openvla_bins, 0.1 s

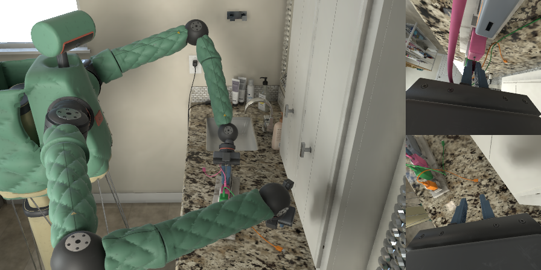R 230 273 1162, 20 49 85, 92 21 -33, 30. L 94 192 1529, -7 96 -26, 99 4 -10, 8. Base. Camera 1074, -2 -86 -50

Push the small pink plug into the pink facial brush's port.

128 128 128 128 128 128 69 128 129 129 128 128 128 0 128 128 128
